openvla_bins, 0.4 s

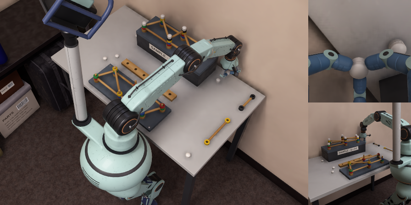R 410 -165 1946, 9 49 87, -97 -17 19, 18, tips 0 -19 131, 15 7 132, -14 8 131. Base. Camera 1576, -1 -55 -83

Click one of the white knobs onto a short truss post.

85 138 84 129 158 177 6 128 132 125 124 125 122 132 125 123 128 128 128
